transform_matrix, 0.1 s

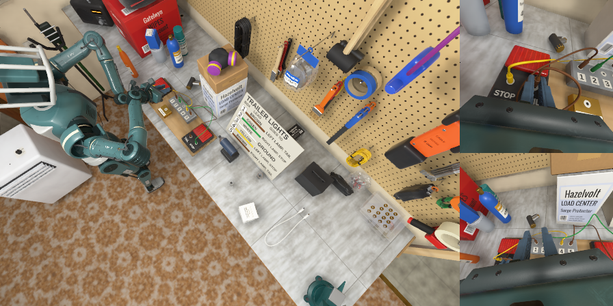R 496 -162 269, 79 22 -57, 25 -97 -3, 22. L 456 4 79, 84 5 -54, 6 -100 0, 11. Base. Camera 307 -916 1274, 21 25 -95, 77 -64 0
right matrix: 0.557 0.246 0.793 0.496 0.120 -0.969 0.216 -0.162 0.822 -0.026 -0.570 0.269; gripper: 0.022
left matrix: 0.537 0.057 0.842 0.456 0.028 -0.998 0.050 0.004 0.843 -0.003 -0.538 0.079; gripper: 0.011
base: 0.000 0.000 0.000

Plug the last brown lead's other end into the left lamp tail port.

left matrix: 0.537 0.057 0.842 0.455 0.028 -0.998 0.050 0.003 0.843 -0.003 -0.538 0.073; gripper: 0.000
